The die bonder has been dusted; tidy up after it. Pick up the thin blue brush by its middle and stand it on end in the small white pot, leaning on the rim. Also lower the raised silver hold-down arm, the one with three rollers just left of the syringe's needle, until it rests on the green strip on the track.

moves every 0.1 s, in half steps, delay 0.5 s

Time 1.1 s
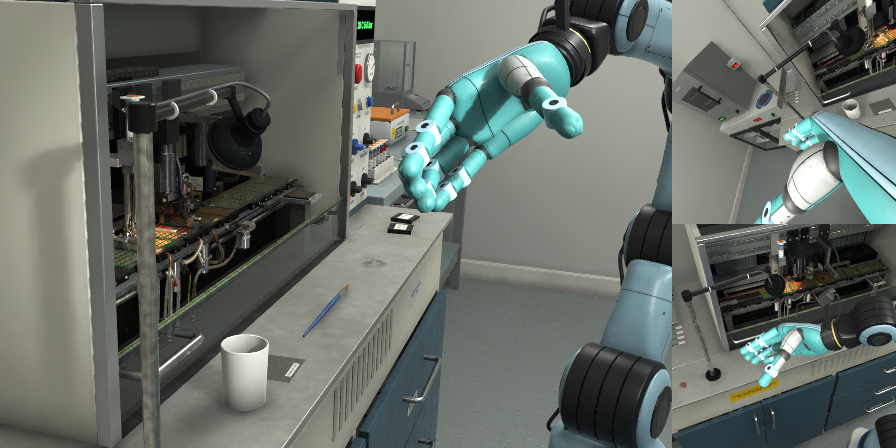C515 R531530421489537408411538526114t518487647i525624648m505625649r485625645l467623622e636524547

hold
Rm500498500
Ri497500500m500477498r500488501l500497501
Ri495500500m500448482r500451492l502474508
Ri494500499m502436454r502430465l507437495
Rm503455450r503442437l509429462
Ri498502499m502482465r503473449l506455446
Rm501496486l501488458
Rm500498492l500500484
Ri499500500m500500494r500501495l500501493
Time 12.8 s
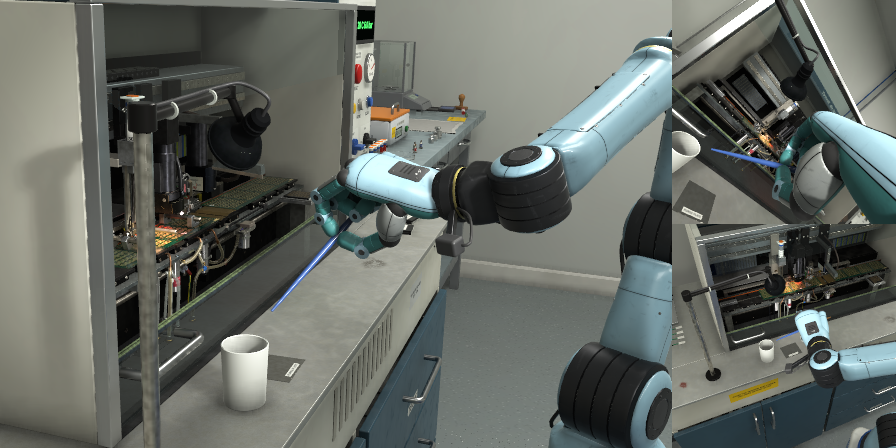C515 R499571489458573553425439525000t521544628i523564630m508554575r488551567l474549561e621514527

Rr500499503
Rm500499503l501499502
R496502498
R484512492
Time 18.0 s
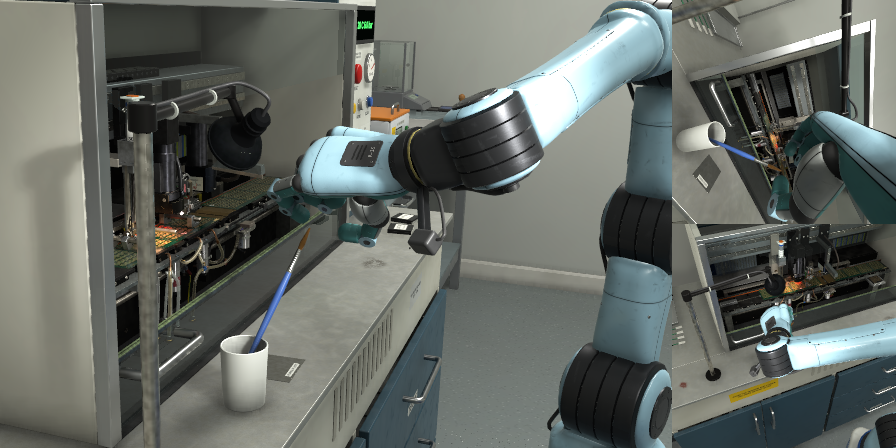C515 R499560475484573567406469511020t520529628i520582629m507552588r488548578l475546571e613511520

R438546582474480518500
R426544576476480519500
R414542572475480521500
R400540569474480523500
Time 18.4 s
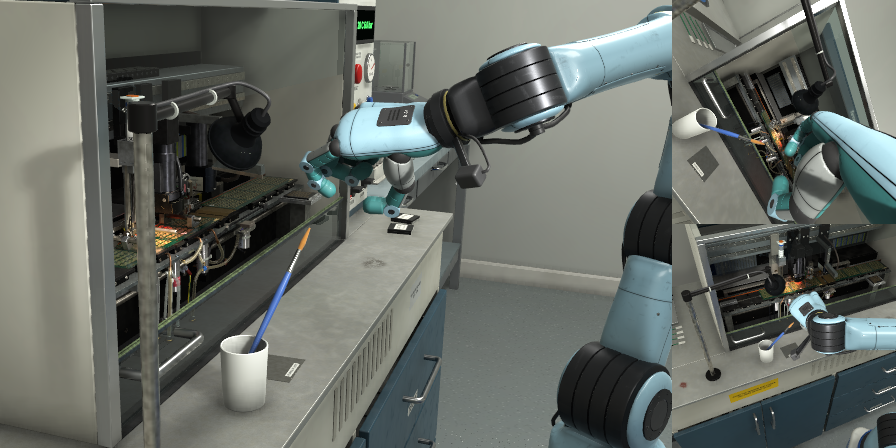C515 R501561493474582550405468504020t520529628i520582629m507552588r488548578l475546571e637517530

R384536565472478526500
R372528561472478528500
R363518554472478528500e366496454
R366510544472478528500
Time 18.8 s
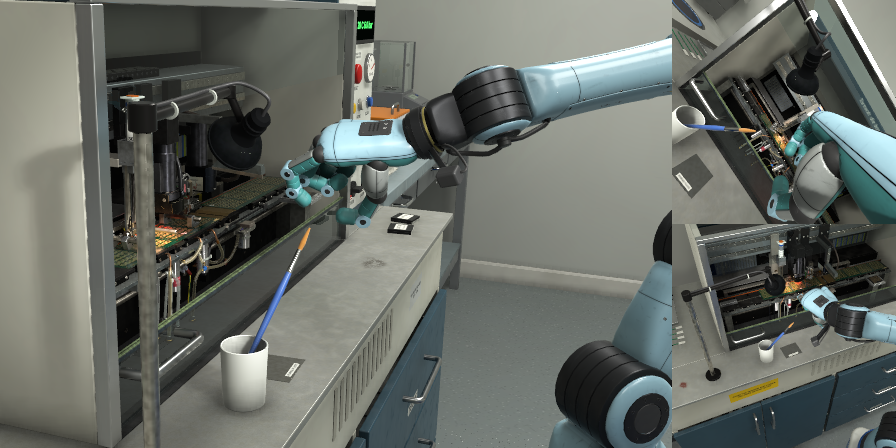C515 R491568505462586535408460498020t520529628i520582629m507552588r488548578l475546571e646519515

R371500533474480527500
R389492525478482524500
R412490516483486518500
R439494508489492512500
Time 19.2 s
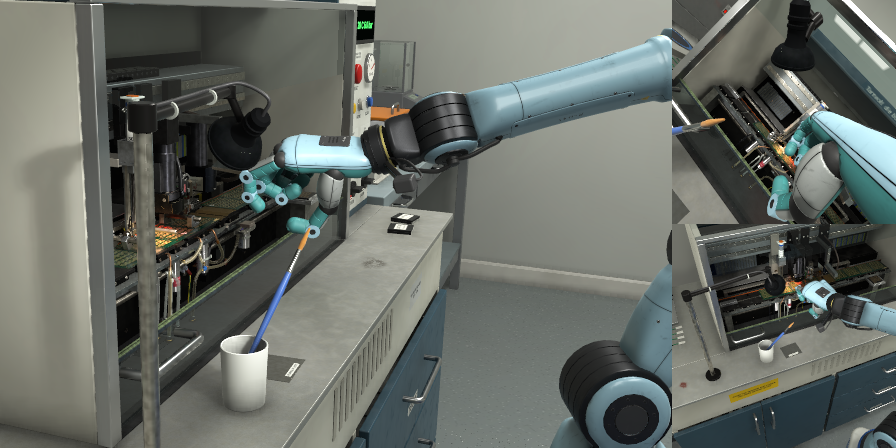C515 R475573513449584520414449495020t520529628i520582629m507552588r488548578l475546571e637516504

R464498504494496508500
hold
R495500502
hold
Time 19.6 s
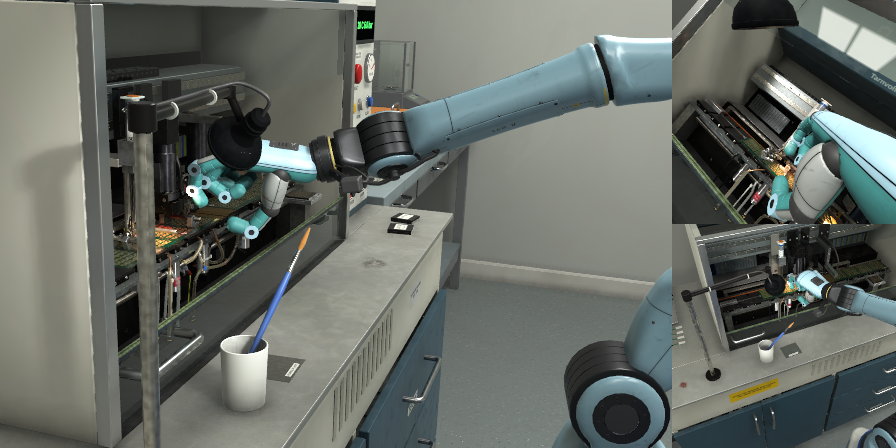C515 R453573518436577500423436494020t520529628i520582629m507552588r488548578l475546571e612516502

hold
Ri500501500
Rt515508503i499511505m500499505r500500502
Rt543529500i500541509m498511536r499500520l500499505
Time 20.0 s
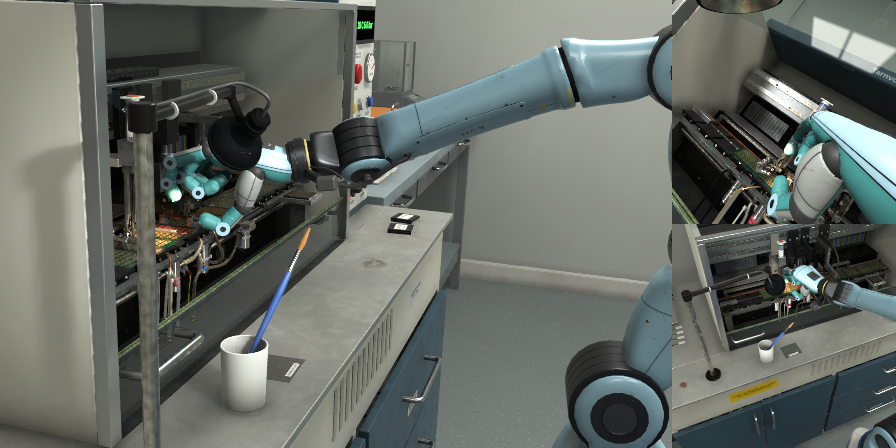C515 R447572518433574496426433494020t520529628i520582629m507552588r488548578l475546571e608516503

Rt556551487i502570497m497561560r495531558l496509535
Rt542566469i511569483m498615536r491593555l485550552
Rt505567460i509539482m500611497r492616517l475592527
Rt487546470i509516488r496589479l479583497
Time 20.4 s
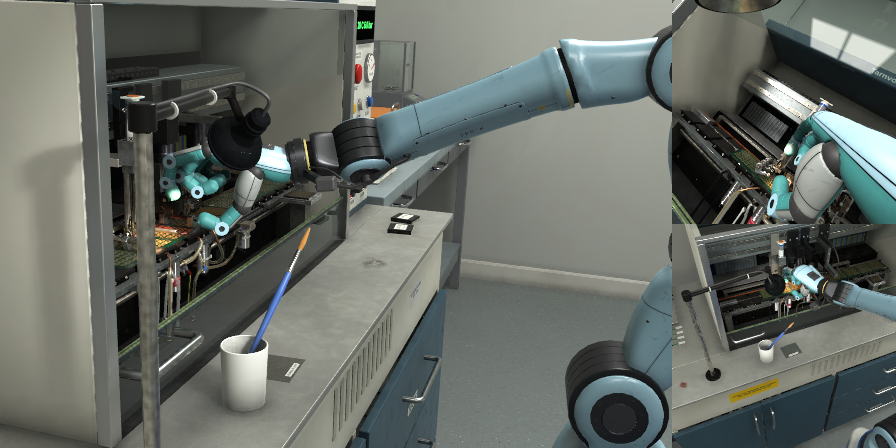C515 R447572518433574495426433494020t523530629i520585631m507551590r488548579l475546571e608517503

Rt490520486i504506494r500526486l494543484
R490474497501498503500t496501500i499493507m499522487r500509493l499515490
Rt498482512i490456530m497477503r503480509l499506495
Rt486465516i488417533m498423484r506425509l505466508
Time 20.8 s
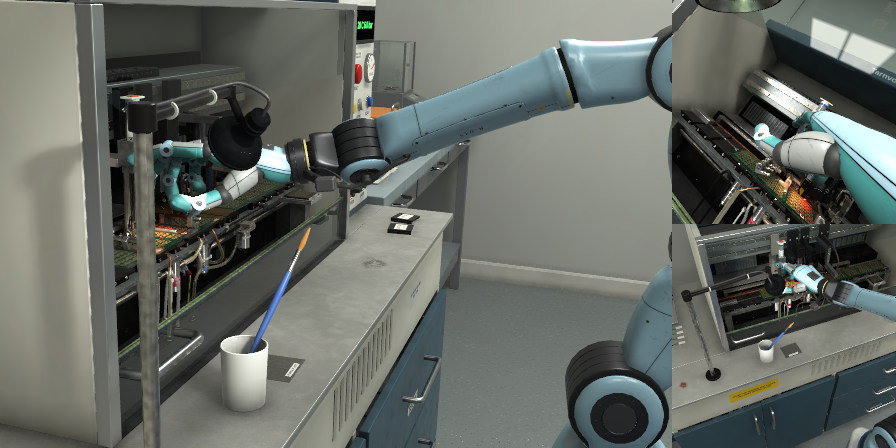C515 R447574518433574496426433494032t582601603i528663623m505638651r480633642l457595626e608517503

Rt472452509i494406518m500412448r510396470l515422493
Rt463452496i500431500m502439441r508420442l518422463
Rt473468491i502469495m502481462r504468446l507456449
Rt485483495i500493498l506489467
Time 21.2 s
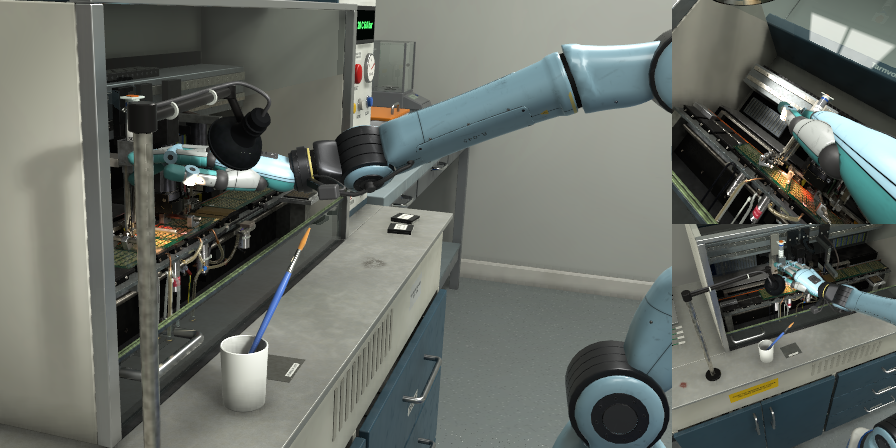C515 R448575519434575496425434497017t570619591i529662624m508646648r478657629l455629616e609517503

R500500500t491494494i500498499m500499495r500500491l503500489
R498500499t496498497m500500496r500500497l501500496
R489502499
R477506497498498499500t499500498i500502501
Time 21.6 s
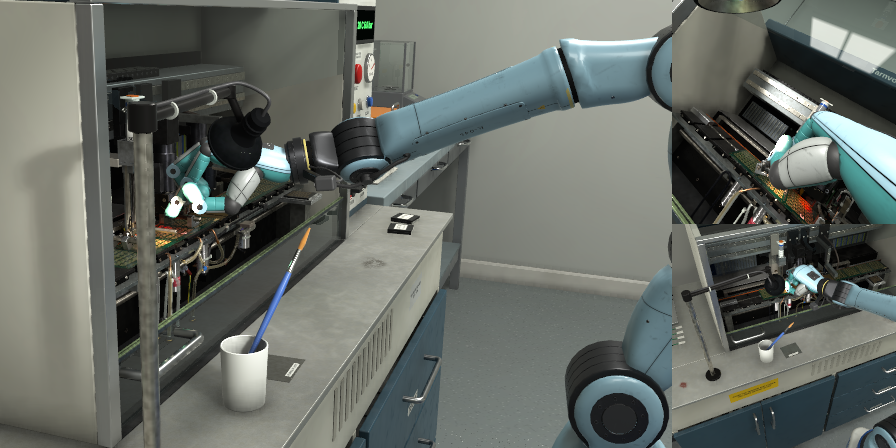C515 R447572518433574495426433494000t535560602i520559649m507553594r488548587l470546584e608516503

R467514494t499501498i500502501
R463520494
R466526496
R473530499
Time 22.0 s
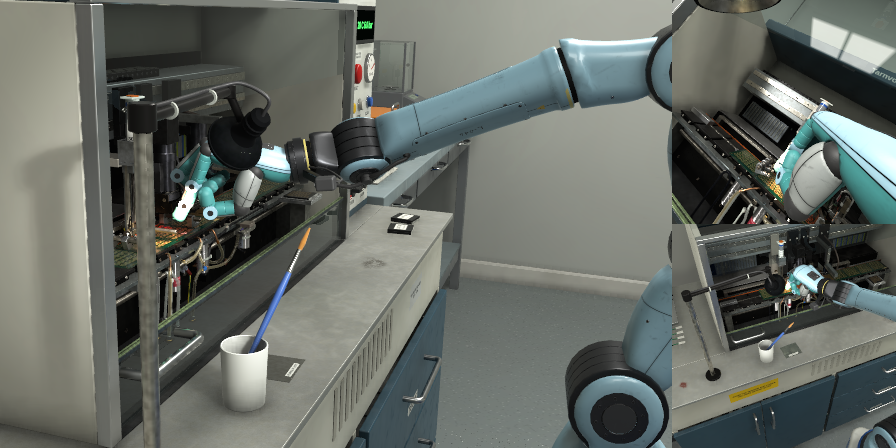C515 R446572518433574495426433494000t526552598i521555648m507552589r488548579l473546571e608516503

R482526500
R488524501
R491520500
R492518502e485500503
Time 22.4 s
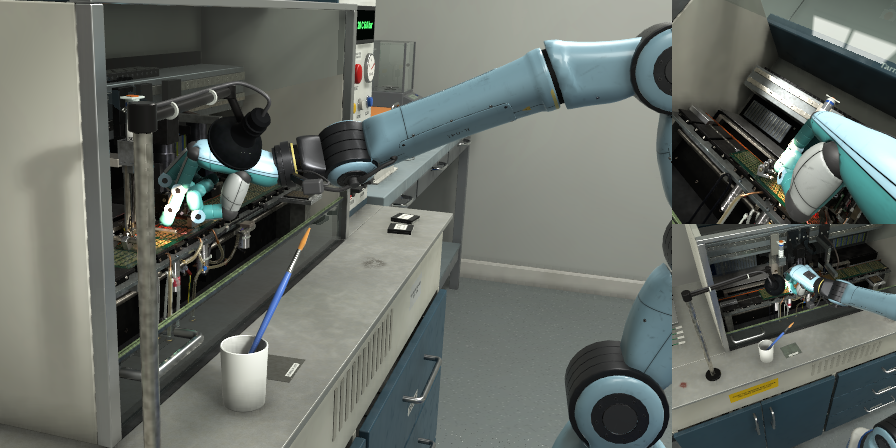C515 R442574517434575494426433494000t525552596i521557648m507552589r488548579l473546571e603517504

R493516501e485498503
R492518502
R493516501i499501500
hold
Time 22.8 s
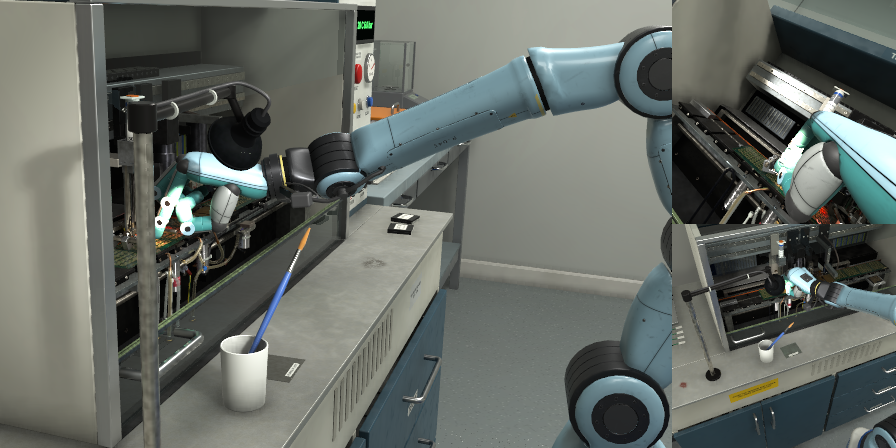C515 R438579517434575494426433494000t525552596i521557648m507552589r488548579l473546571e598518506

hold
Ri500501501
R500504500i499502501
Ri499500500
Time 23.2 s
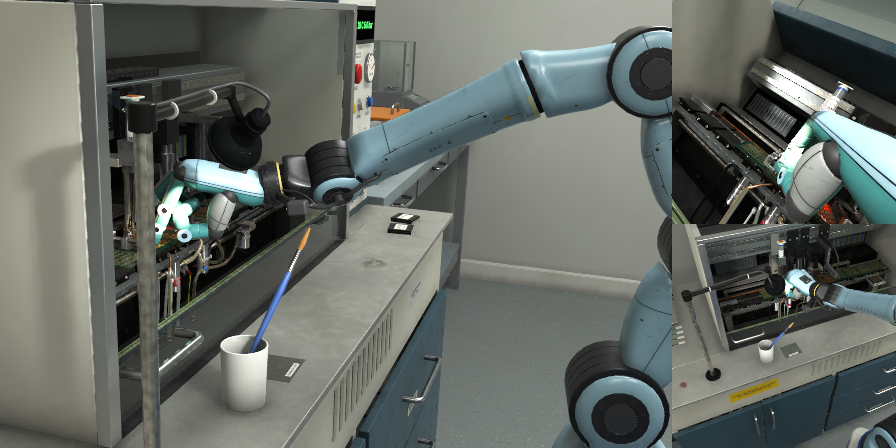C515 R437581518433574494426433494000t525552596i521557648m507552589r488548579l473546571e597518506

R500500500i500498499
R507484499
R518464500
R549446501i500498499
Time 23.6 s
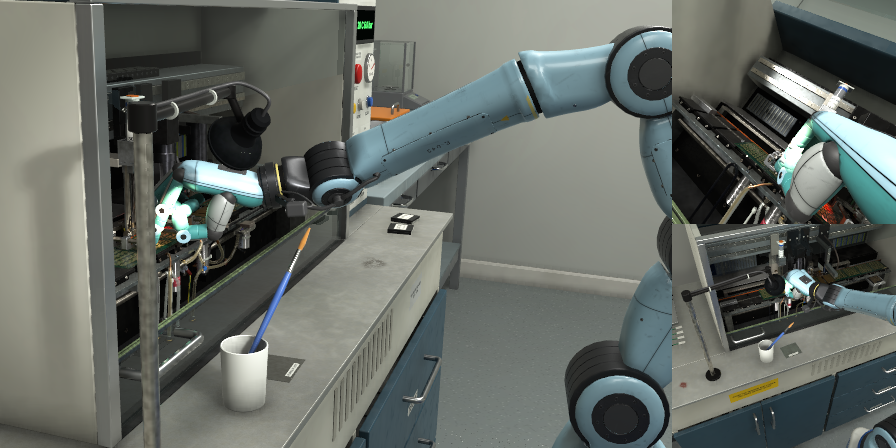C515 R437581518433574494426433494000t525552596i520558649m507552589r488548579l473546571e596518506

R581436505501502498500
R612440507500502496500i500499500
R626450510500504496500i500499500
R634460512501504494500i500499500
R637468512501506494500i500502501
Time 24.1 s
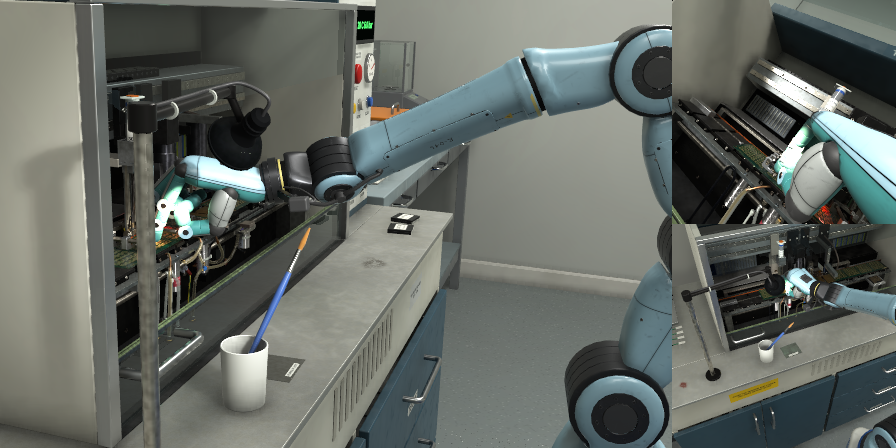C515 R440577518433574494426433494000t525552596i521556648m507552589r488548579l473546571e599517505

R638470513500506491500i500502501
R637472514500506491500
R628476514500506491500
R615480514500504491500
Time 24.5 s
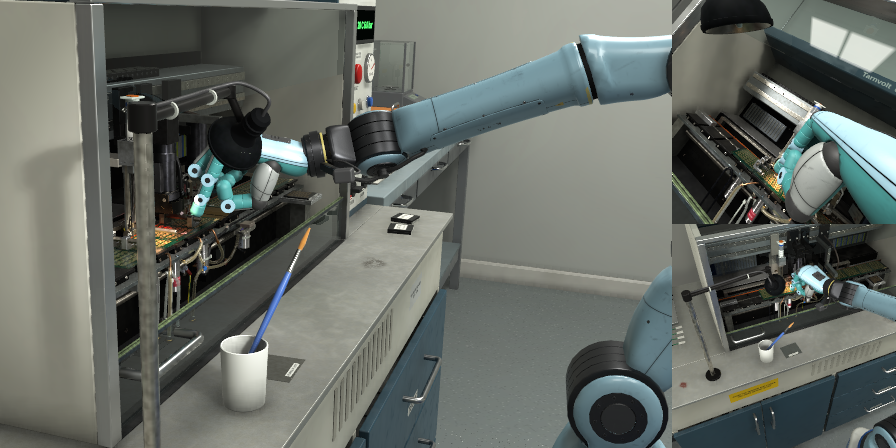C515 R458569519434575495425434495000t525552596i521555648m507552589r488548579l473546571e619516500

R592486510500504491500
R570490508
R543494505501502494500
hold
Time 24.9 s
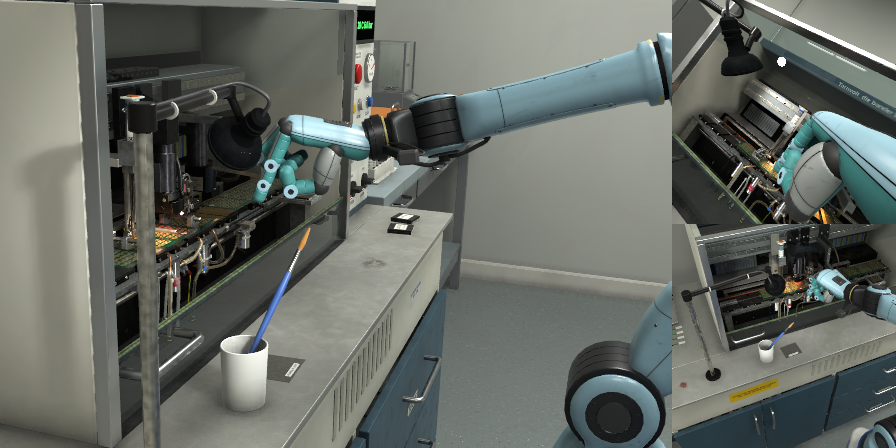C515 R479564521437577497423437497000t525552596i521557648m507552589r488548579l473546571e639518490

hold
hold
hold
hold
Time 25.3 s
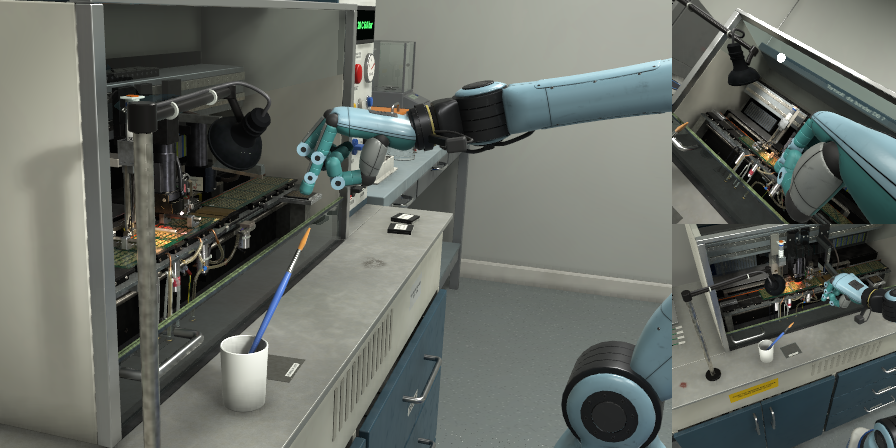C515 R492562523439579499421439499000t525552596i521557648m507552589r488548579l473546571e648522482

Rt499501509i499510503m500500505r500500501
Rt497491534i499530505m499506526r500498515l501498507
Rt495463550i501553503m498533551r498514547l500501532
Rt494441539i503551498m497562551r497551562l496529555
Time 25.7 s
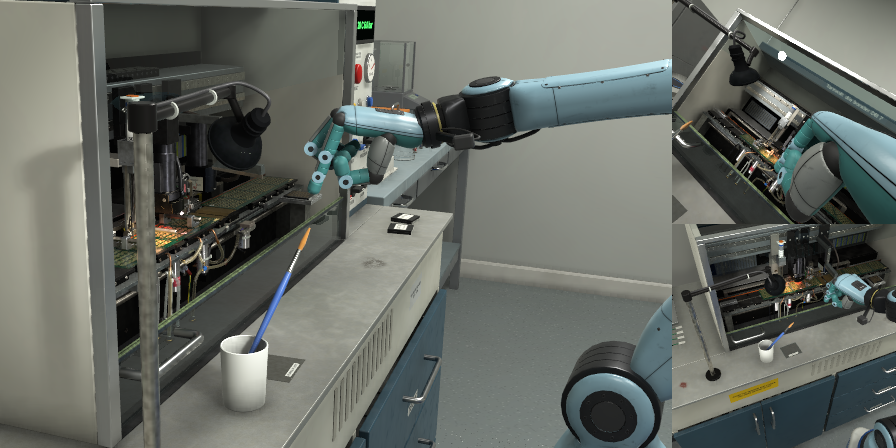C515 R493562523440580499420440499000t525552596i521557648m507552589r488548579l473546571e649522481

Rt496448517i505536495m499558530r497570547l493564547
Rt498469500i504517496m500536509r499556517l493573516
Rt500488498m500518501r500528501l498543497
Rt500495499m500509500r500514498l500519493
Rl500507497
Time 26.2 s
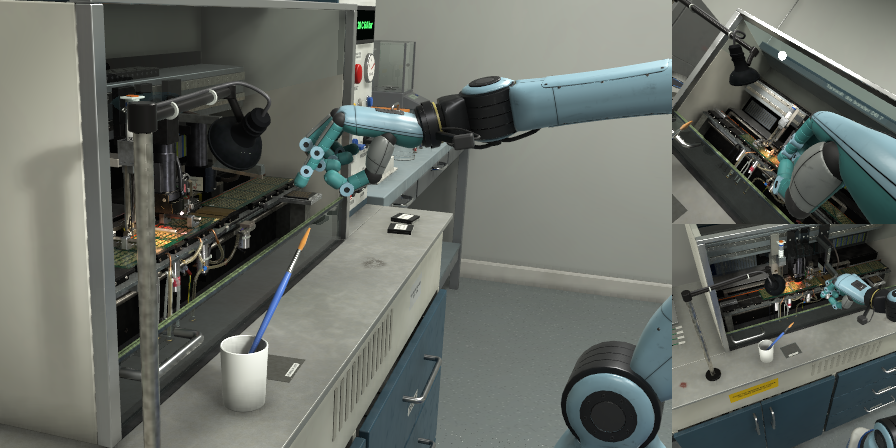C515 R493562523440580499420440499035t521532641i520599653m505570631r487551614l474543593e649522481

hold
hold
hold
hold
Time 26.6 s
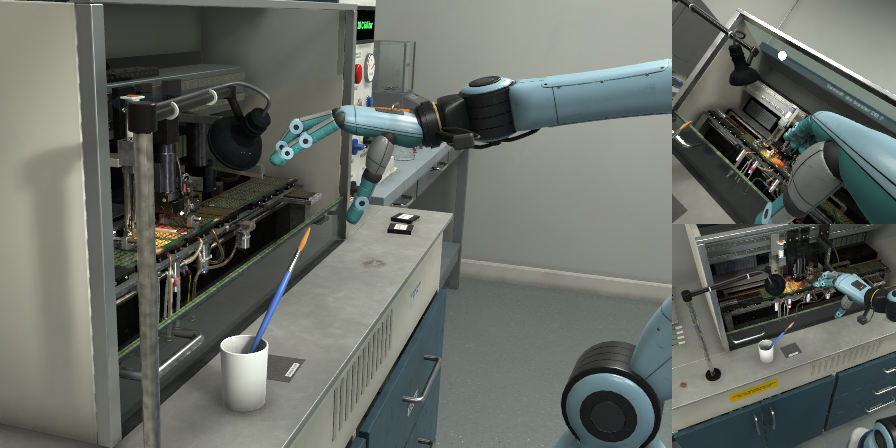C515 R493562523440580499420440499114t518488647i525624648m504622650r485619646l467618625e649522481

hold
hold
hold
hold
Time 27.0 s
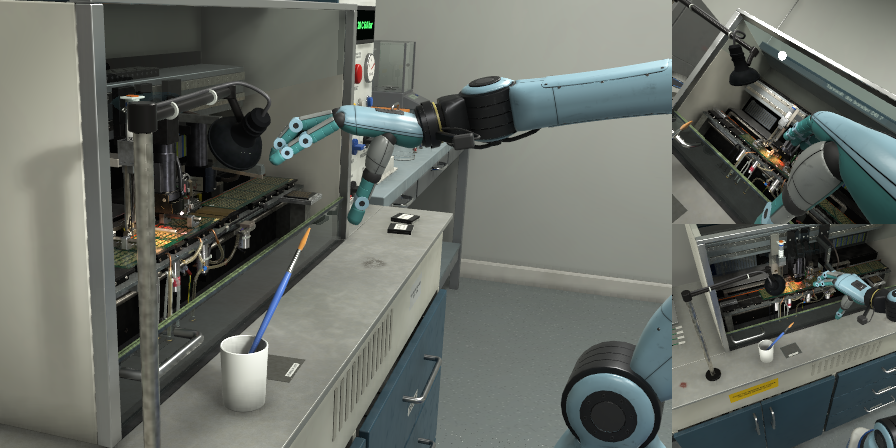C515 R493562523440580499420440499114t518487647i525624648m505624649r485625645l467622623e649522481

hold
hold
hold
hold
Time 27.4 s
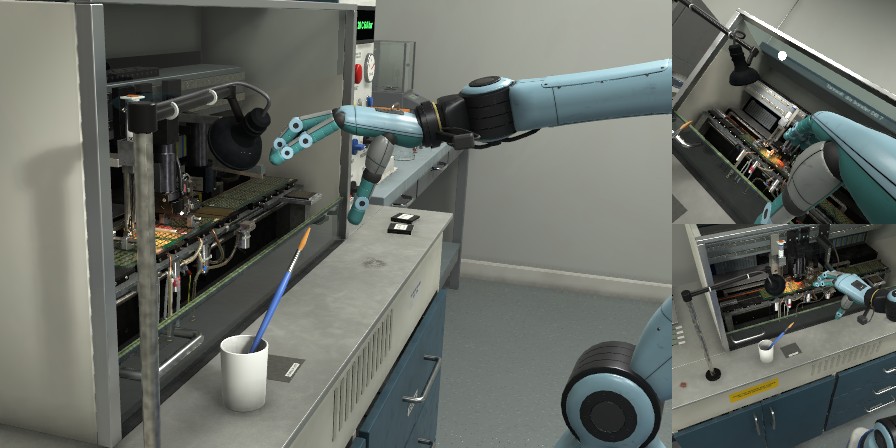C515 R493562523440580499420440499114t518487647i525624648m505624649r485625645l467622623e649522481

hold
hold
hold
hold
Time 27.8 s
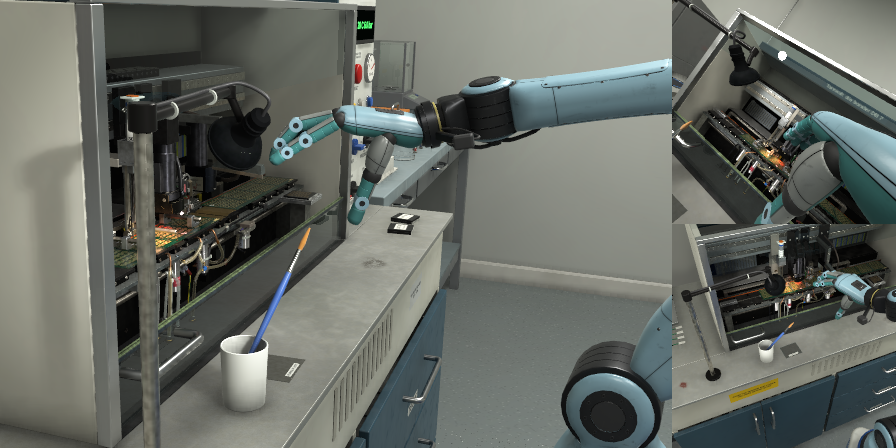C515 R493562523440580499420440499114t518487647i525624648m505624649r485625645l467622623e649522481

done
